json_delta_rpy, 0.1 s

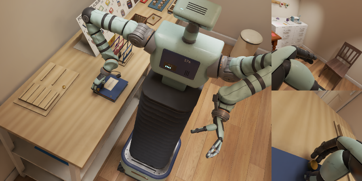R 126 -416 39, -1 0 -100, 88 -47 -1, 30, tips 13 18 104, 20 60 105, 5 61 105. L 497 206 498, 68 -58 -44, -61 -78 9, 81, tips 13 10 103, 18 -89 104, 3 -89 105. Base. Camera 1059 99 1322, -62 -18 -76, -41 90 11

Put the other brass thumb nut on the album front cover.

{"right": {"position": {"x": -0.1, "y": -0.9, "z": 6.6}}}
